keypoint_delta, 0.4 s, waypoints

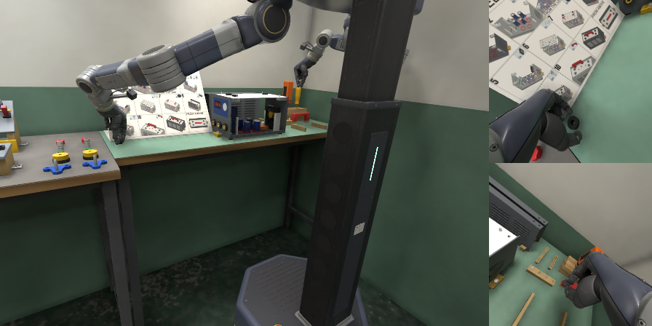R 280 67 1399, 0 100 0, -55 0 84, 0, tips 12 38 122, 19 47 124, 7 44 68, -10 41 60, -21 40 55. L -440 265 945, 0 100 0, 5 0 -100, 24, tips 15 -20 125, 15 -74 125, 6 -44 74, -10 -40 66, -21 -39 59. Base. Camera 1104, 2 34 94, 100 -5 0

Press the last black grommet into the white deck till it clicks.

R500500500500500500500500500t502502500i500503501m500500500r500500500l500500500 L500501500500500508501500492t500495499i500503500m500500500r500500500l500500500
